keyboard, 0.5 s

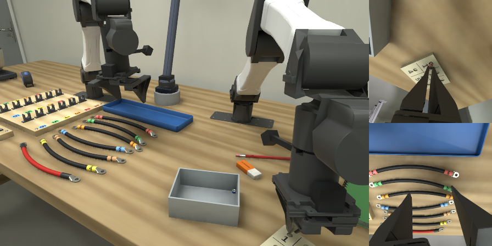R -150 238 685, 2 100 3, 94 -1 -33, 75. L 165 311 294, 1 98 -17, 100 -1 -3, 7. Camera 344, 0 42 91, 100 0 0

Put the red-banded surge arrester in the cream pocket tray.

L> s3 k1 x4
